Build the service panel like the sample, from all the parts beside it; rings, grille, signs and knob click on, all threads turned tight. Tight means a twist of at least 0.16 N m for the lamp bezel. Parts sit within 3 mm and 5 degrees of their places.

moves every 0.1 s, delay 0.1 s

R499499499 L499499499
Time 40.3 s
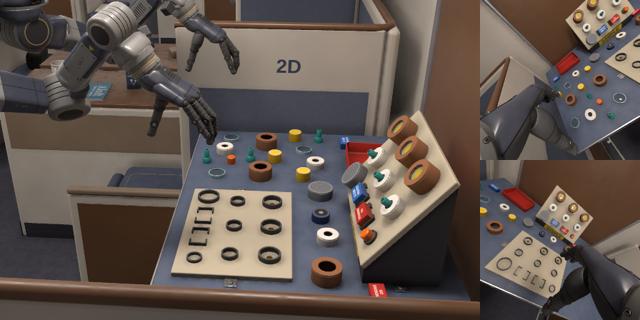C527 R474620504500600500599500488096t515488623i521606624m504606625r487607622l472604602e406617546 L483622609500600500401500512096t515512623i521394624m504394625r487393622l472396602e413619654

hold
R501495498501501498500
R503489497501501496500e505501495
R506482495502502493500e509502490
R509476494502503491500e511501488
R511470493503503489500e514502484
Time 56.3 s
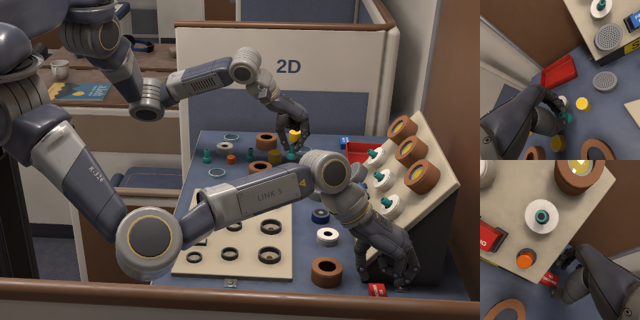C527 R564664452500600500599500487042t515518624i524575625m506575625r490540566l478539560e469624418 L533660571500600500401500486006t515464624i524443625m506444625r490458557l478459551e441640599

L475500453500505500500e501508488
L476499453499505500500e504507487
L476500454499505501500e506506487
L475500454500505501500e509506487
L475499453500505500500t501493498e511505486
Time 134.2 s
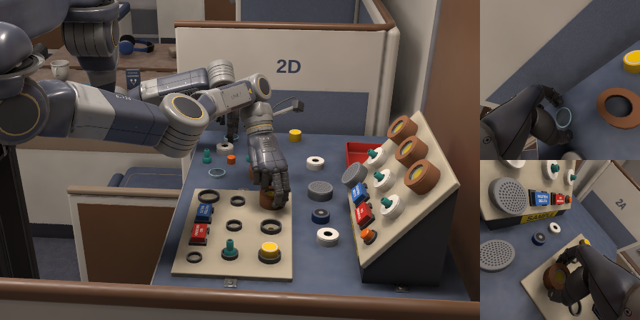C527 R521669529500600500530500405051t515513624i524578626m506580626r490543556l478542551e472610489 L496674622500600499493499400057t515489625i523418625m506417625r490460566l479461559e418645598

Rt504508499i499496499m500496499 L499500499t500492500i500508500m500508500
R497498498t500499500i500499500m500499500 L499500499t500488500i500512500m500512500
Rt500498500i500502500m500502500
Rt500498500i500503500m500503500 L498500499t500497500i500502500m500501500
Rt500497500i500504500m500504500 Lt500493498i500503499m500502499r500500498l500500498
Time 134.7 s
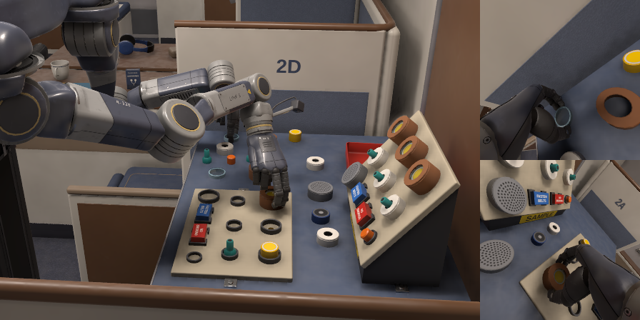C527 R521669529500600500530500404054t515511624i525579626m506581626r490543556l478542551e471612489 L496675622500600499493499400039t515481625i523427626m506427625r490460566l479461559e418645597

Rt500493500i499508500m500508500r500499502l500499501 L499500499t501487497i499505499m500505498r500500497
R499492499t500494500m500505500r500497503l501498505 Lt501486497i499507498l501500497
R499479499t500497500r500499505l500499504 Li499508498m500508498r500500497
R499474497r500499503l501498504 L499497499r500500497l501499498
R499477494r500501505l500499504 L499494498t501487498l501500498
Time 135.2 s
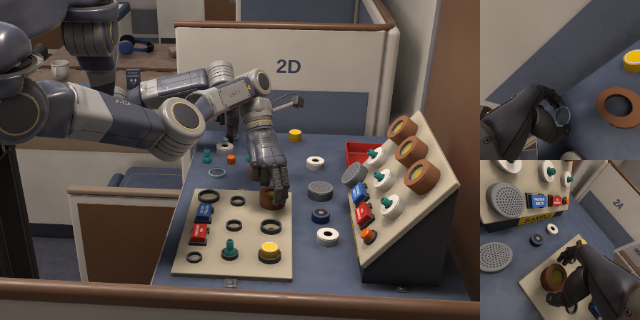C527 R520664529500600500529500404068t515505624i524588626m506588626r490541559l478540554e471611489 L496675622500600499493499400037t515479624i523427625m506427625r490460563l479461557e418645597

R500480493r500499505l501499504e508492492 L499491498r500500497l500500498
R500481494501500500500r500499505e515479489 L499490498
R499482494e519469488 L499491499t500486497m500506498r500500497l500500498
R500482490500500500500l500500501e517469485 L499490497
R502480476e520468472 L501481487500502500500
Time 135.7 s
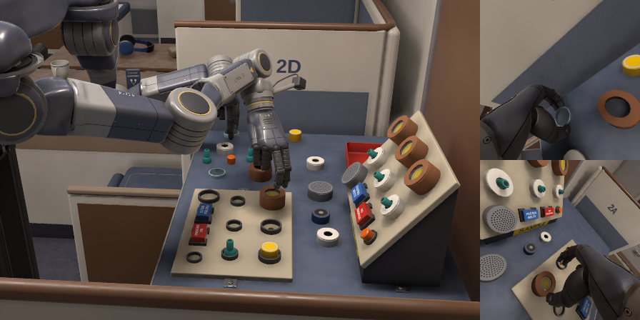C527 R521653526501600500529500404068t515505624i524588626m506588626r490540566l479539559e478603483 L496671621500600499493499400037t516479624i523428625m506428625r490460559l479461554e419644599

R504479462e522466459 L503474475500505500500r499499498l500499499
R504485451e519474452 L504478465500510500500
R502493446e513481447 L505487459500515500500
R498498446e508478447 L504494459500518500500i499507499r500498499l500499499
R493499448e503484449 L504498462500518500500
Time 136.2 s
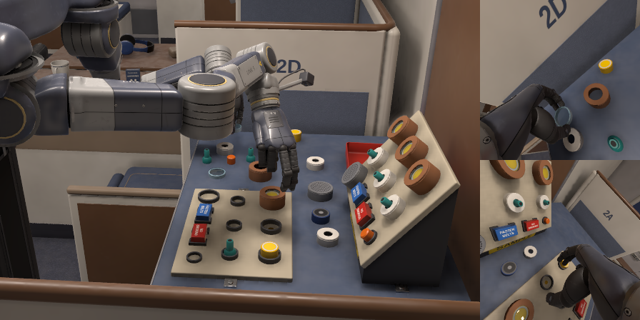C527 R523645506501600500529500404068t515505624i524588626m506588626r490540566l478539559e488588460 L498662607500600499478499402036t515479624i523428625m506428625r490459557l478459552e423643600

R489500454499495501500e499492452 L504500465500518500500
R488499461499490501500e496494455 L504500466500518500500
R488499467500486500500e493492458 L504500466500518500500
R488499472500483500500 L504499466500518500500e505499502
R488499476500482500500 L503499467500518500500e504497502
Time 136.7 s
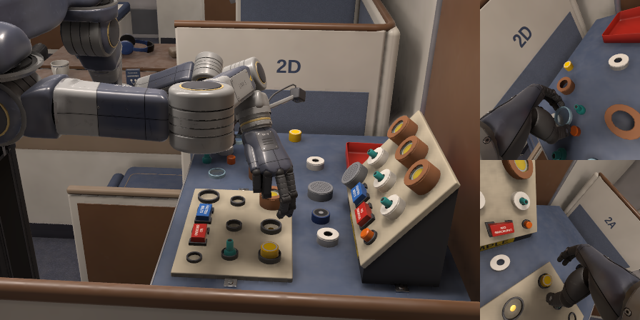C527 R518645482500600500542500409068t515505624i524588626m506588626r490540566l478539559e487582433 L501662588499600500446500416037t515479624i523428625m506428625r490458556l478459551e424644599

R488499478500482500500 L503499468499518500500e505497501
R488500480500482500500 L504499467499518500500e508499501
R488499481500482500500 L504499467500518500500e510498501
R487500481500482500500 L504500466500518500500e512498501
R487500481500482500500 L504500464500519500500e514499500
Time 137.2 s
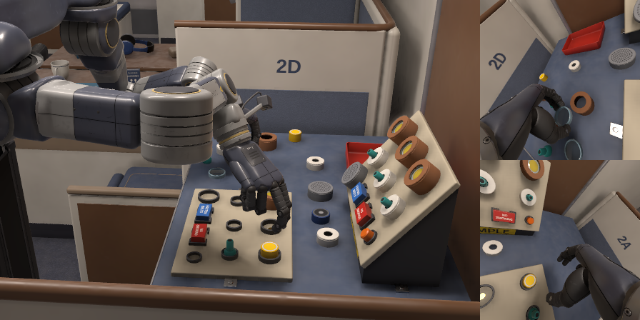C527 R512645471500600500570500429068t515505624i524588626m506588626r490540566l478539559e480577415 L503661570499600500421499439036t515479624i523428625m506428625r490458556l478459551e428642600

R487499482500482500500 L505499462499519499500e518498497
R486499483500482500500 L505499460499517499500e521499496
R486499483500482500500 L505499456500514500500e529500490
R486500483500482500500 L506499452500511500500e536501482
R486500483500482500500 L507500449500506500500e540502475
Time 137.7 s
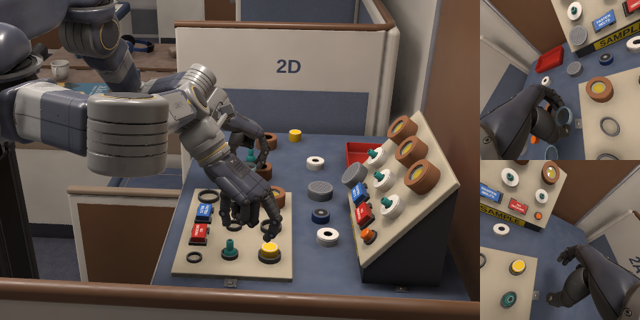C527 R505645461500600500590500457068t515505624i524588626m506588626r490540566l478539559e467572398 L506661548499600500405500468036t515479624i523428625m506428625r490458556l478459551e439642598

R485500484500482500500 L507500448e542500468
R484499484500482500500e459495473 L506499447e542498465
R483499483500482500500e454502473 L506499447e539495463
R482499483500482500500e449505475 L506499447e536492461
R482500483500482500500e448499481 L506499447e532490460
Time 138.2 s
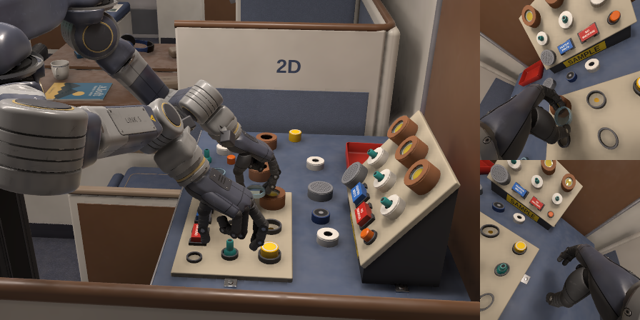C527 R497645452500600500600500491068t515505624i524588626m506588626r490540566l478539559e446569383 L511661520499600501404499472036t515479624i523428625m506428625r490458556l478459551e462641580

R481500483500482500500 L506500447e528489458
R479499482500482500500e446486492 L506500448e524487457
R476499480501486500500e440494495 L506499450e519486459
R473499477501490500500e438498500 L506499454e514486461
R476499479500494500500e450494505 L504499464e509489470
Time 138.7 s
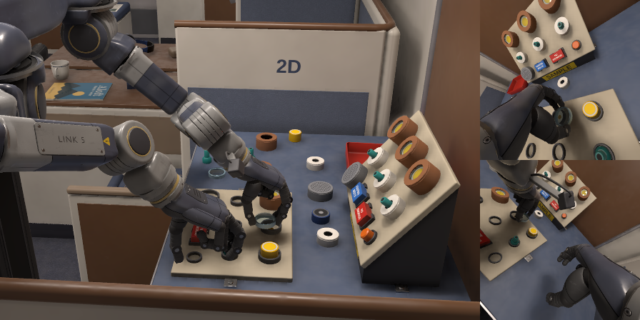C527 R486645441500600500597500522068t515505624i524588626m506588626r490540566l478539559e416566376 L515661491499600501404499472036t515479624i523428625m506428625r490458556l478459551e477634557

R482499484e464494506 L502499476
R489500493 L502502489
R496500499 L501505497
L500505501
hold
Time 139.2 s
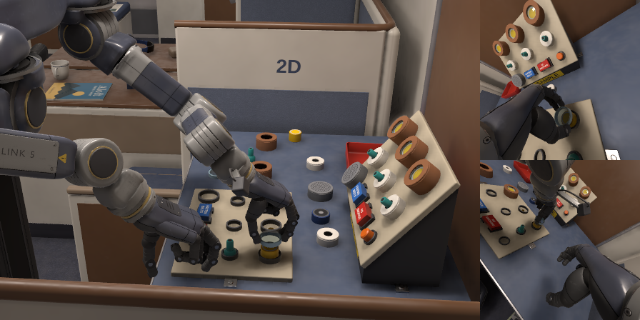C527 R478645434500600501596500528068t515505624i524588626m506588626r490540566l478539559e398564378 L517662479499600501404499472036t515479624i523428625m506428625r490458556l478459551e479631546

hold
hold
hold
hold
R499499503 L499499503
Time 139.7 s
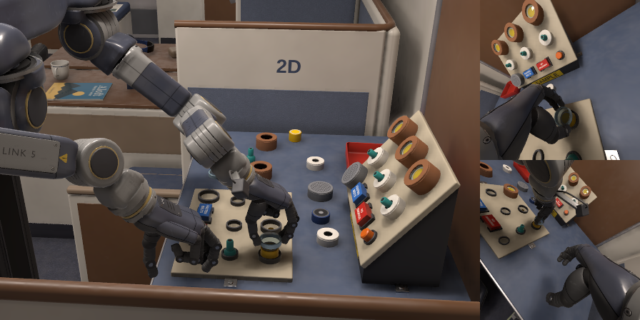C527 R478645434500600500596500527068t515505624i524588626m506588626r490540566l478539559e398564378 L517663479499600501404500472036t515479624i523428625m506428625r490458556l478459551e479631547

hold
R499500502
hold
hold
L499503501
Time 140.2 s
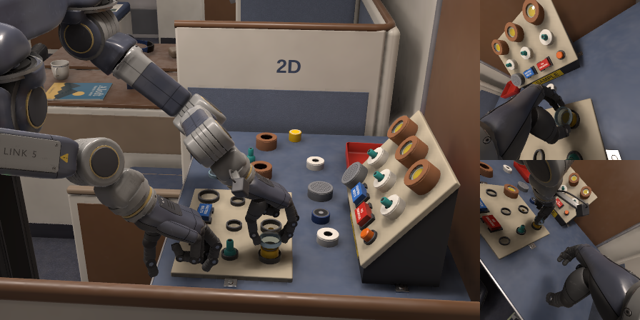C527 R478646434500600500596500528068t515505624i524588626m506588626r490540566l478539559e399565378 L516663479499600501404500473036t515479624i523428625m506428625r490458556l478459551e479631547

L499506501
L499508501
L499508501
L499508501
L499506501
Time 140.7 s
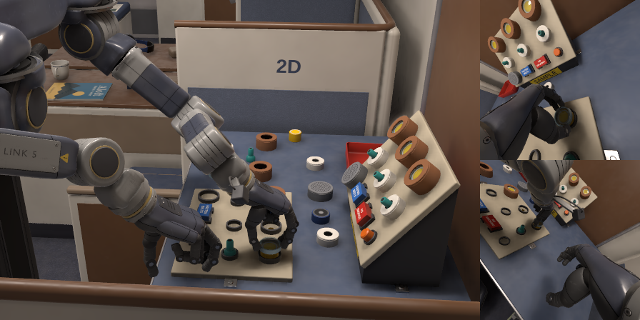C527 R478646434500600500596500527068t515505624i524588626m506588626r490540566l478539559e399565378 L516667479499600501404499473036t515479624i523428625m506428625r490458556l478459551e478633547

L499503501
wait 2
Lt500493499i500504500m500503500
L500499501t500501500i500501500m500501500
Lt500502500i500499500m500499500
Lt500502500i500497500m500497500
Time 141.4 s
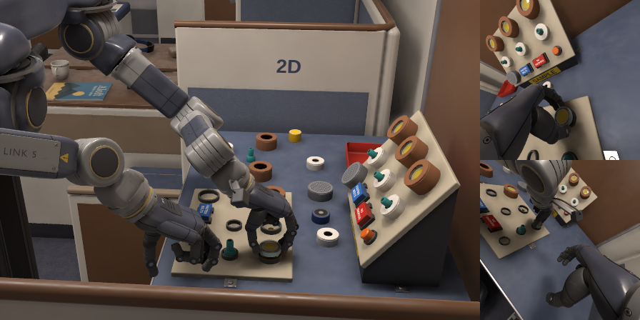C527 R478646434500600500596500527068t515505624i524588626m506588626r490540566l478539559e399565378 L517668479499600501404500472039t515481624i524427625m506427625r490458556l478459551e477633547

Lt500503500i500495500m500496500
L499498501t500508500i500492500m500492500r500501502l500501501
L503488503t500515500i500484500m500485500r500503503l500501504
L510479507t500514500m500486500r500501506l500501503
L523481516m500490500r500501504l501501506
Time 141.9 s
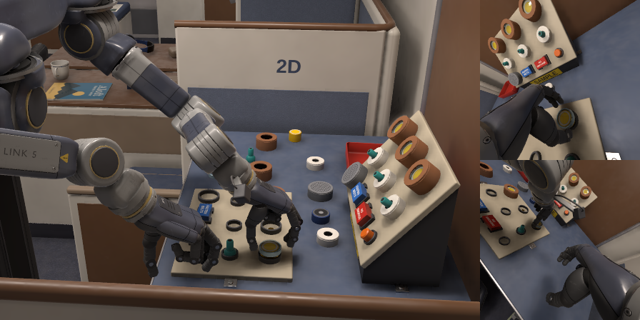C527 R478646434500600500596500527068t515505624i524588626m506588626r490540566l478539559e399565378 L518665480499600501404500473062t515492624i524414626m506415625r490460558l478460553e478632547

L533487522499499500500i500497500r500500503l501501504e510489515
L531493520499494500500r500500502l501501504
L522497515500488500500r500500502l500500502
L515499510500484499500r500500502
L512499507500482499500r500500502l500500501
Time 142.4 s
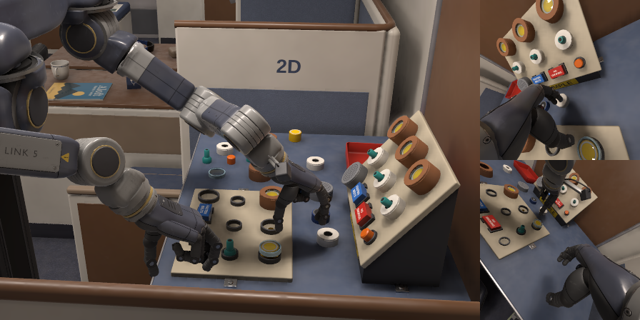C527 R478646435500600500596500528068t515505624i524588626m506588626r490540566l478539559e399565378 L532660489499600500408499461075t515498624i524408625m506409625r490460564l479461559e482628551

L510500507500482500500r500500502
L510500508500482500500
L510500508500482500500
L510499508500482500500
L510499507500482499500
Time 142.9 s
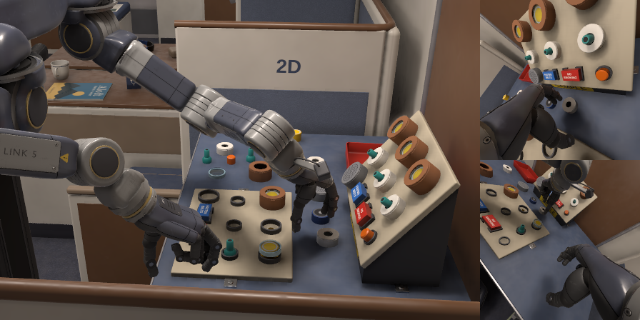C527 R478646434500600500596500527068t515505624i524588626m506588626r490540566l478539559e399565378 L539660492499600500427499432075t515498624i524408625m506409625r490460566l479461560e483624543

R499499501 L510500507500482499500
L511501508500482500500
L511502509500483500500
L511504508500487500500
L510506507500491500500
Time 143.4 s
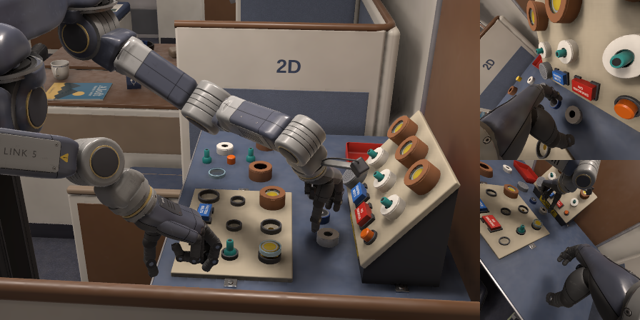C527 R478646434500600500596500527068t515505624i524588626m506588626r490540566l478539559e399564378 L545661496499600500453500412075t515498624i524408625m506409625r490460566l479461560e485619535

L505507505500495500500
L501506503
hold
hold
hold
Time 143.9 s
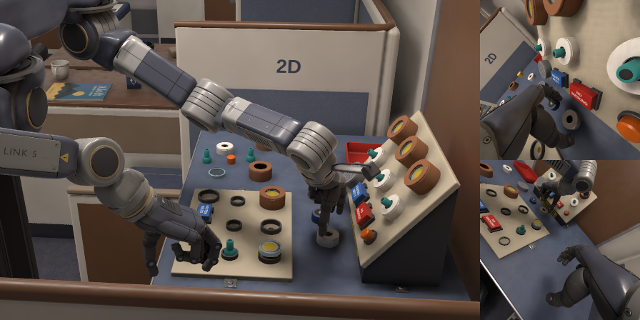C527 R478646434500600500596500528068t515505624i524588626m506588626r490540566l478539559e399564378 L547664498499600500459499409075t515498624i524408625m506409625r490460566l479461560e485617532

L499509501t500491500i500508500m500508500
L499517501t500488500i500512500m500512500
L499518501t500488500i500511500m500512500
L499515501t500489500i500512500m500512500
L498511501t500490500i500505500m500505500
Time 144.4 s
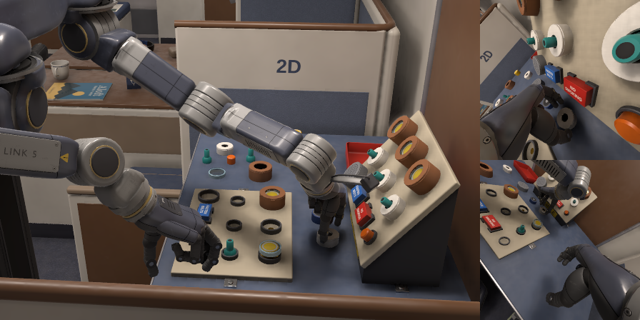C527 R478646434500600500596500527068t515505624i524588626m506588626r490540566l478539559e399564378 L548671498499600500459500409052t515487624i524420626m506420625r490460566l479461560e484618531

L499506501i500505500m500505500
Lt500498500i500504500m500504500
Lm500502499
Lt501491498i499506499m500505499r500500498l500500498
Lt502481496i499508498m500507498r500500497l501500497
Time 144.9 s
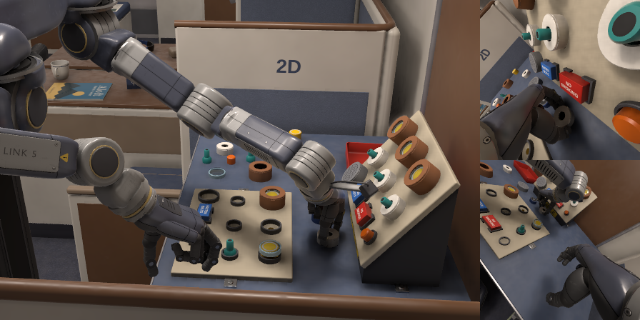C527 R478646434500600500596500528068t515505624i524588626m506588626r490540566l478539559e399564378 L548673497499600500459500409040t515482625i524427626m506427625r490460566l479461560e483619530

Lt502480495i499508498
L499498501t501480496i499511498m500510498r500500497l501499497
L498489501i499512498r500500497e504495503
L497479501500501499500t501481496m500510497l500500498
L495476500500508500500r500500497l500500498
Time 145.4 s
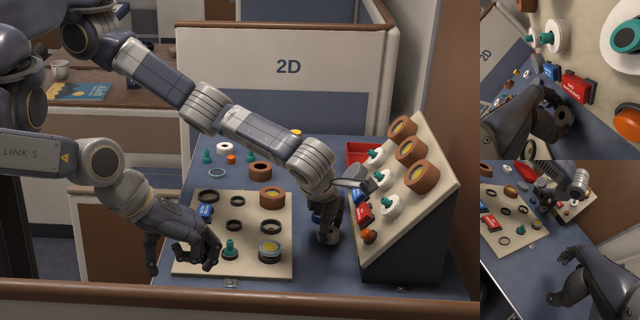C527 R478646434500600500596500527068t515505624i524588626m506588626r490540566l478539559e399564378 L547670497500600500459500409037t515480624i524427625m506428625r490460561l479460555e484618531

L492478499500516500500t502483496i499509498m500508497l500500498
L489482498500519500500t502485497i499508498m500507498r500499497l500499498
L487485497500519500500t501486497m500506498l500499498
L485489497500519500500l500499498
L485491496500519500500t501484497r499499499
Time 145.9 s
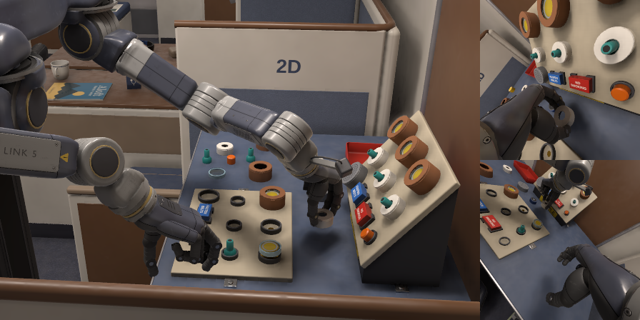C527 R478646434500600500596500528068t515505624i524588626m506588626r490540566l478539559e399564378 L542660496500600500433500426038t515480624i524427625m506428625r490459557l479459552e485622541

L484493496500519500500t502481496i499509498m500508498l500499499
L484495496500519500500t502480495i499510498r500499499e498506517
L484497496500519501500t502479495r500499499
L483498496500519501500t502480495r500498499
L482498495499519500500t502481496i498510498
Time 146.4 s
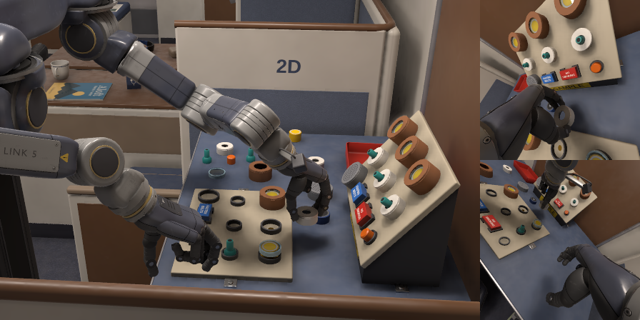C527 R478646434500600500596500527068t515505624i524588626m506588626r490540566l478539559e399564378 L534658493499600501411500455037t515480624i524427625m507428625r490458556l478458551e483627551

L481499495499519500500t502482496
L480499494500519500500
L477500493500517500500e495505512
L466500490500511500500e495505504
L455500487500505500500
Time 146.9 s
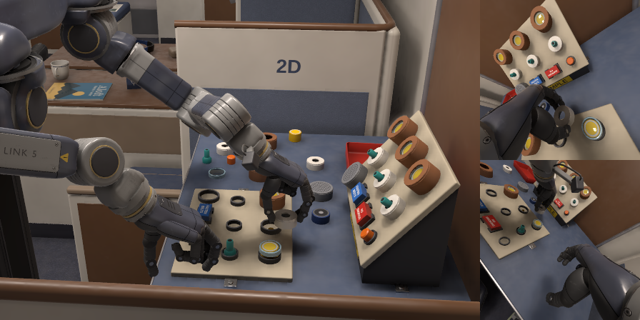C527 R478646434500600500596500528068t515505624i524588626m506588626r490540566l478539559e399564378 L523657489500600500401500487037t515480624i524427625m506428625r490457556l478458551e480631558

L450499484500502500500
L452499485
L462499489
L474500493e498502490
L487503497e500500496
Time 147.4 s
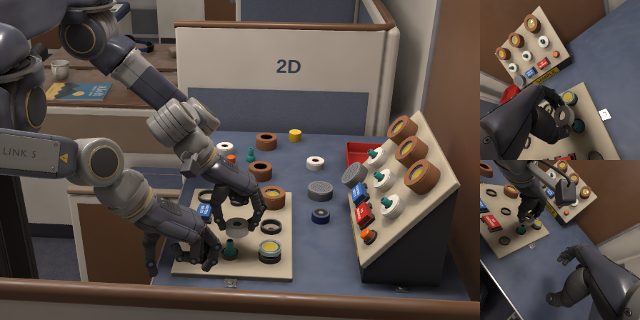C527 R478646434500600500596500527068t515505624i524588626m506588626r490540566l478539559e399564378 L499657481500600500401500490037t515480624i524427625m506428625r490457556l478458551e475635552

L495506500
hold
L499501501
hold
hold
L499502500502500499500t503470491i498516496m499514495r500500501
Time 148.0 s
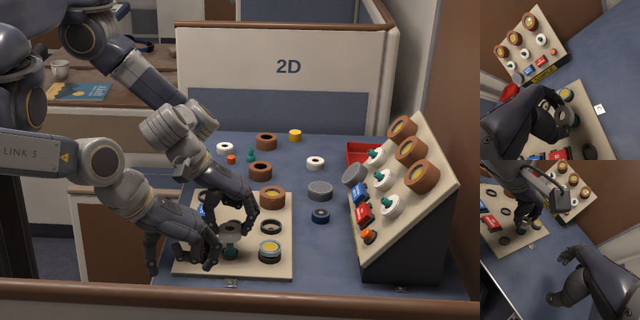C527 R478646434500600500596500528068t515505624i524588626m506588626r490540566l478539559e399565378 L497659481500600500401500490037t515480624i524427625m506428625r490457556l478458551e475636551

L498506499505500499500t505456481i497524493m499522491
L498511500504500499500t505454479i497525492
L499514501t505453479i497526492m499523491
L499515501r500500499
L499513501t505454479
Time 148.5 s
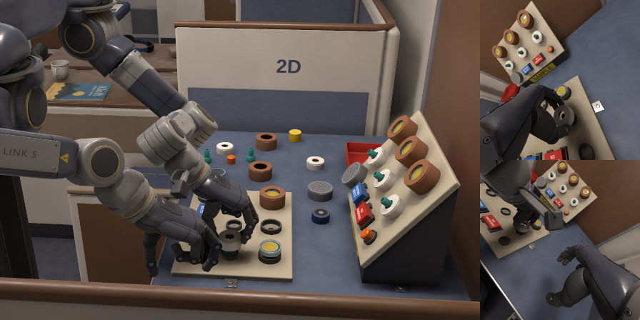C527 R478646434500600500596500527068t515505624i524588626m506588626r490540566l478539559e399565378 L497665481501600505401502490036t515478624i523427625m505428625r490457557l478458551e474637550

L499512501
L500512501
L499512501
L499512501
L499514501e498502503
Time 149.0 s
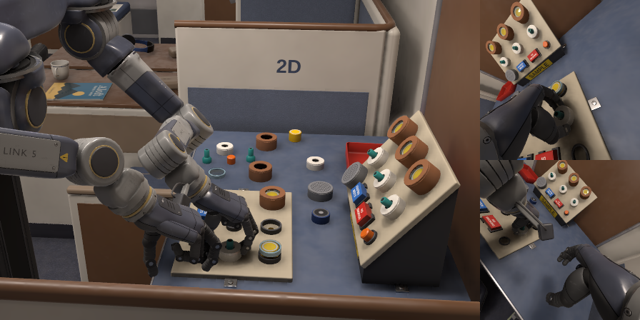C527 R478645434500600500596500528068t515505624i524588626m506588626r490540566l478539559e399564378 L497670480502600505401502490035t515478624i522427625m504429625r490457556l478458551e472639551

L499518501
L499516502
L500511502
L499508501
L499504501
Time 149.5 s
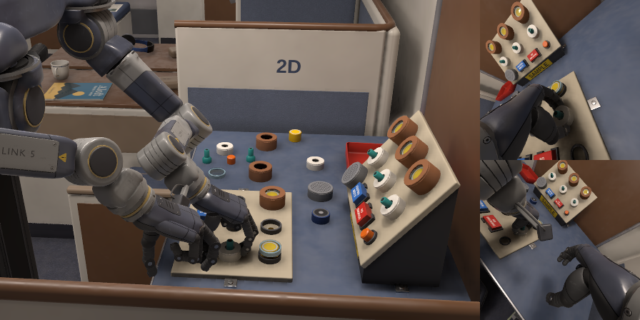C527 R478646434500600500596500527068t515505624i524588626m506588626r490540566l478539559e399565378 L497671480502600504401502490035t514479624i522428625m504429624r490457556l478458551e472639552

hold
L499504501
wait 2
L499501501
L499498501
L499497501
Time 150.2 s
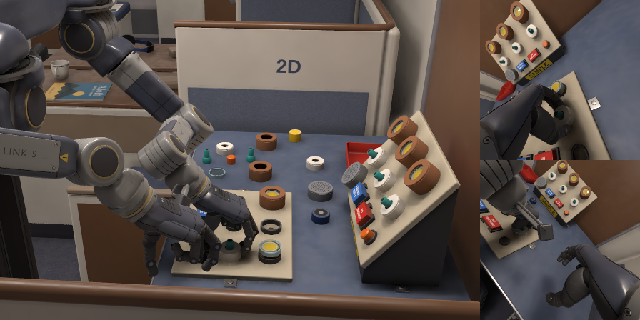C527 R478646434500600500596500527068t515505624i524588626m506588626r490540566l478539559e399565378 L497671481501600505401502490035t515479624i522428625m504429625r490457556l478458551e472639551

hold
Lt505454480m501522491
Lt505455480i499525492
L499498501t503465488i499519495m501516494
L499499501t501488498i499506499m500506499
Lt500501500i499499500m499499500
Lt500502500i499498500m499498500
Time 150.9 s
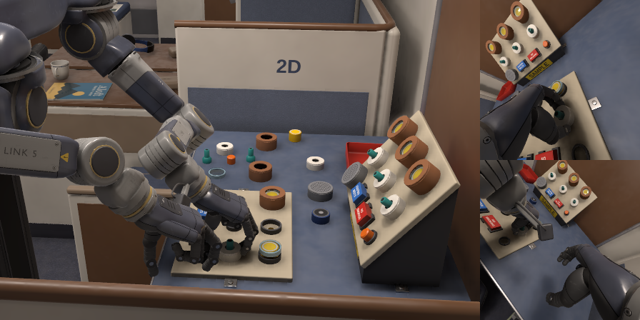C527 R478645434500600500596500528068t515505624i524588626m506588626r490540566l478539559e399564378 L497671481501600505401502490037t515480624i523428625m505429625r490457556l478458551e472639551

Lt500502500i499497500m499497500
L499500501t500503500i499496500m500496500
L499498502t500512499i500488500m501488500r500502503l500502504
L500488505t500512500i501487500m502487500r500503504l500501503
L503478511t500509500i501492500m502491500r500501505l501502506
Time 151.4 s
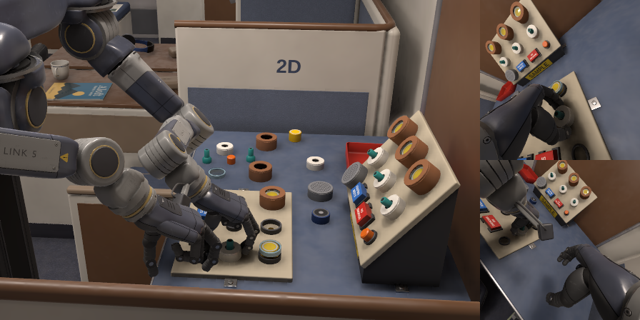C527 R478646434500600500596500527068t515505624i524588626m506588626r490540566l478539559e399564378 L497670481501600505401502490049t515485624i522421625m504422625r490457557l478459552e472639551

L508479527500499500500t500503500i501498500r500501503l501500503e505496519
L512485543500497500500l500500503e499500534
L514492551500495500500r500500502l500500502e491504540
L515498553500494500500r500500502e485506540
L515500552500493500500r500500502e481506539
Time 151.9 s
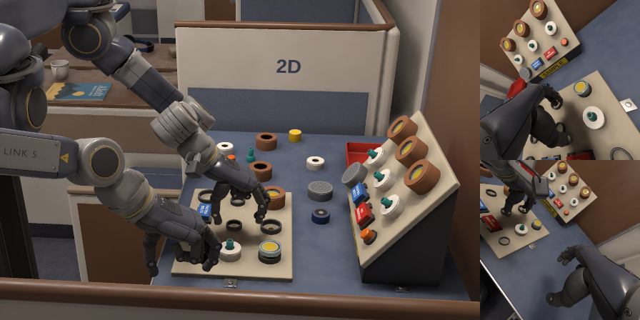C527 R478645434500600500596500528068t515505624i524588626m506588626r490540566l478539559e399564378 L502662497501600505401502486065t515493624i523413626m506414625r490460562l478460557e471639564

L515500552500492500500r500500502l500500501e479504536
L515499552500491500500r500500502e478503534
L515500552499491500500r500500502e478502531
L516500552499491500500e478501528
L515499553500490500500l501501501e478499525
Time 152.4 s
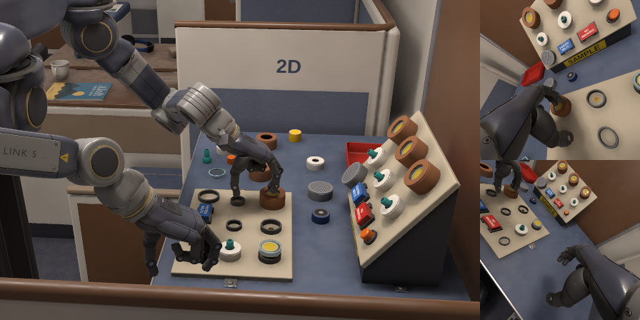C527 R478646434500600500596500527068t515505624i524588626m506588626r490540566l478539559e399564378 L511662525500600503404501471065t515493624i523413626m506414625r490460565l478460559e460641584

L515499553500490499500e479498522
L515500552500491499500e480498520
L515500552500491500500e482497517
L515499552499490500500e485496514
L515499552499490500500e487496513
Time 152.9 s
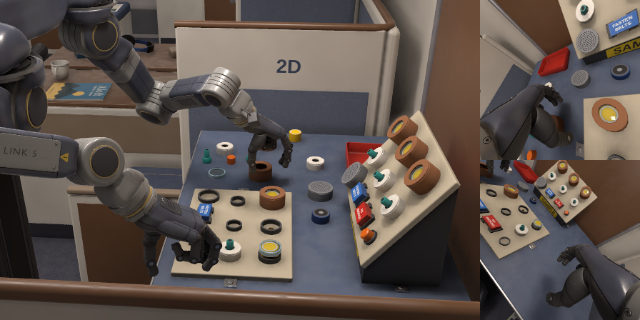C527 R478645435500600500596500527068t515505624i524588626m506588626r490540566l478539559e399564378 L520662554500600503411501454065t515493624i523413626m506414625r490460566l479461560e448640596

L515499552500491500500e490495512
L516499552500491499500e493493511
L515500552499491499500e495492511
L515500552500491500500e498492510
L515499551500492500500e500491509
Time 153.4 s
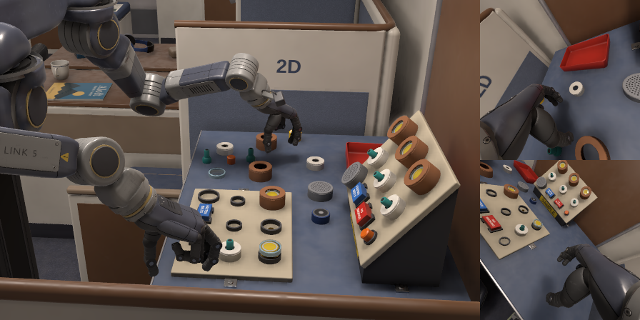C527 R478646435500600500596500527068t515505624i524588626m506588626r490540566l478539559e399564378 L529662582499600501421500439065t515493624i523413626m506413625r490460566l479461560e443637603

L515499551500493499500e502490509
L515499551500493499500e503489510
L514499549500494500500e505488509
L513499545e505488508
L510499535500499499500e504490507
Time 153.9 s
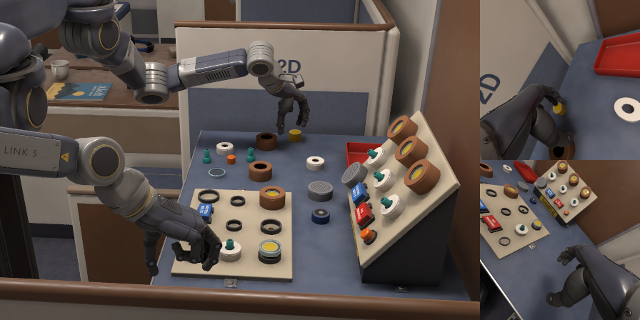C527 R478645435500600500596500528068t515505624i524588626m506588626r490540566l478539559e399564378 L537662610499600500429499429065t515493624i523413626m506414625r490460566l479461560e444631608

L506500524
L502503512
L500505504
hold
L499501499
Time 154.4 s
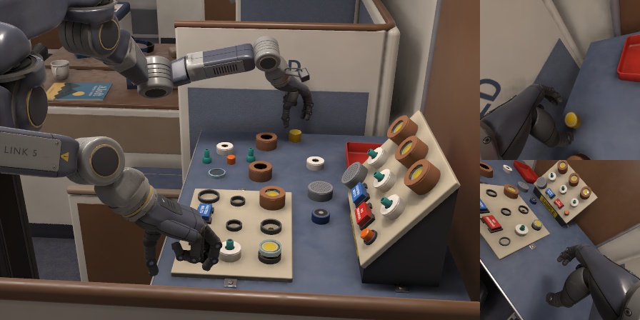C527 R478645435500600500596500527068t515505624i524588626m506588626r490540566l478539559e399564378 L541663622500600500430499428065t515493624i523413626m506413625r490460566l479461560e445628610

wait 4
L499499499
hold
L499499499
hold
hold
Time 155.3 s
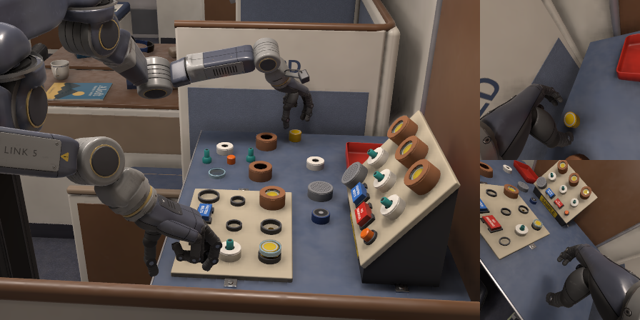C527 R478645435500600500596500527068t515505624i524588626m506588626r490540566l478539559e399564378 L541663622500600500430500428065t515493624i523413626m506414625r490460566l479461560e445629609

L499507499t500495500i500504500m500504500
L499515499t500487500i500511500m500512500
L498517499t500487500i500511500m500512500
L499514500t500488500i500512500m500512500
L499510500t500490500i500512500m500511500
